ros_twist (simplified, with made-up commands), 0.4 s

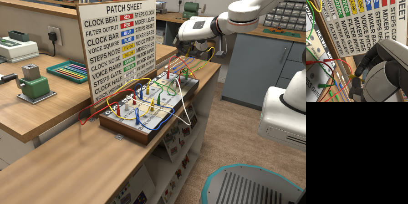R 524 16 163, 25 -61 -75, 97 16 19, 0, tips 25 53 155, 26 78 157, 10 64 90, -15 61 80, -31 60 73. Base. Camera 245 830 421, 40 -76 -51, -87 -50 6

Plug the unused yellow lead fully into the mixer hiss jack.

twist: {linear: {x: 0.000, y: 0.005, z: -0.115}, angular: {x: -0.15, y: 0.24, z: 0.01}}
gripper: {position: 0.000}
thumb: {thumb_x: 0.000, thumb_y: -0.002, thumb_z: 0.002}
index: {index_x: -0.002, index_y: 0.005, index_z: 0.005}
middle: {middle_x: 0.000, middle_y: 0.000, middle_z: -0.002}
ring: {ring_x: 0.000, ring_y: 0.000, ring_z: 0.000}
little: {little_x: 0.000, little_y: 0.000, little_z: 0.000}
cmd_vel: {linear: {x: 0.000, y: 0.000}, angular: {z: 0.000}}
